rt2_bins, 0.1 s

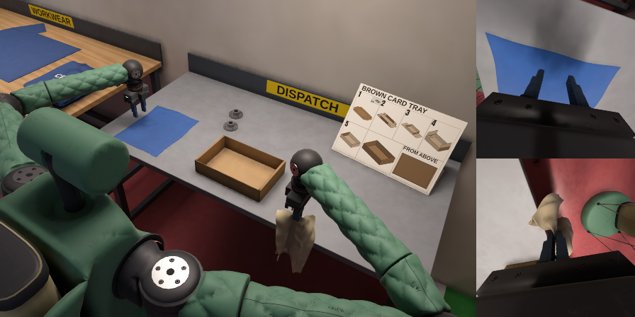R 537 -324 157, 0 0 -100, -100 0 0, 4. L 761 578 65, 0 0 -100, 100 5 0, 45. Base. Camera -216 -585 1054, 64 41 -65, 55 -83 2

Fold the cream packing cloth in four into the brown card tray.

0 128 126 117 128 128 128 255 128 128 128 128 128 128 151 128 128 128
